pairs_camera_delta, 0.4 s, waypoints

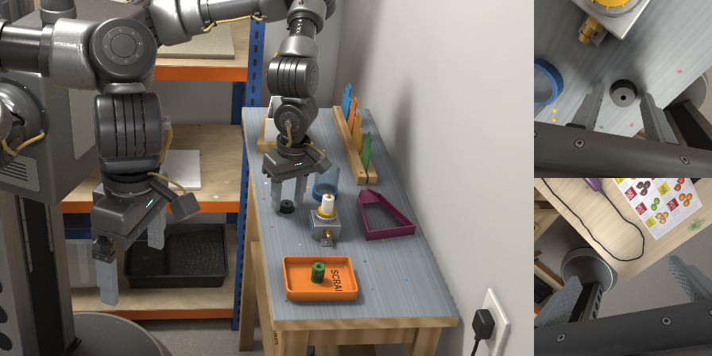R -171 113 956, -7 83 55, -35 50 -79, 110. L 43 48 1567, -7 83 55, -86 23 -45, 46. Base. Camera 926, 7 -83 -55

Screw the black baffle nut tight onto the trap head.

R: position x=+0 y=+0 z=+0 | L: position x=-1 y=+3 z=+1 rotation rx=+0.0 ry=-0.3 rz=-0.2 grip=-30 | base forward=+0 left=+0 turn_left=+0.0
